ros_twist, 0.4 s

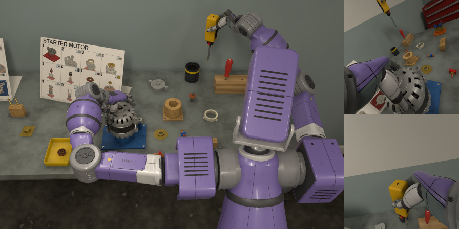R 691 59 427, 33 63 -71, 93 -34 13, 34, tips 24 28 127, 21 79 127, 3 75 128, -13 71 123. L 465 438 165, 5 -9 -99, -73 68 -10, 96, tips 16 20 120, 21 -109 122, 4 -110 124, -12 -106 122. Base. Camera -467 290 1151, 68 -4 -73, -4 -100 2

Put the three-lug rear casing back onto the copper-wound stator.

right_twist: {linear: {x: 0.000, y: 0.000, z: 0.000}, angular: {x: 0.00, y: 0.00, z: 0.00}}
right_gripper: {position: 0.020}
right_thumb: {thumb_x: 0.000, thumb_y: 0.000, thumb_z: 0.000}
right_index: {index_x: 0.000, index_y: 0.000, index_z: 0.000}
right_middle: {middle_x: 0.000, middle_y: 0.000, middle_z: 0.000}
right_ring: {ring_x: 0.000, ring_y: 0.000, ring_z: 0.000}
left_twist: {linear: {x: 0.001, y: 0.000, z: -0.016}, angular: {x: 0.00, y: 0.00, z: 0.00}}
left_gripper: {position: 0.096}
left_thumb: {thumb_x: 0.000, thumb_y: 0.000, thumb_z: 0.000}
left_index: {index_x: 0.000, index_y: 0.000, index_z: 0.000}
left_middle: {middle_x: 0.000, middle_y: 0.000, middle_z: 0.000}
left_ring: {ring_x: 0.000, ring_y: 0.000, ring_z: 0.000}
cmd_vel: {linear: {x: 0.000, y: 0.000}, angular: {z: 0.000}}
